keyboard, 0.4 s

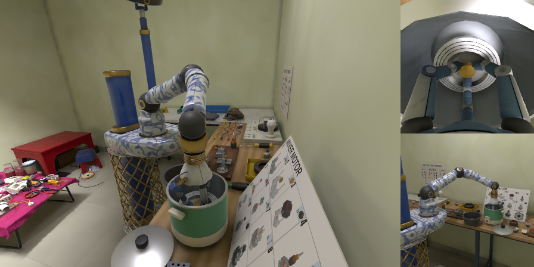R -26 382 442, 0 100 0, -43 0 90, 25, tips 0 -20 145, 18 10 145, -18 11 145. Base. Camera 467, -2 33 94, 100 5 0

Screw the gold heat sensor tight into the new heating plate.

> r2 w1 thumb 0 -14 7 index 22 2 9 middle -14 19 10
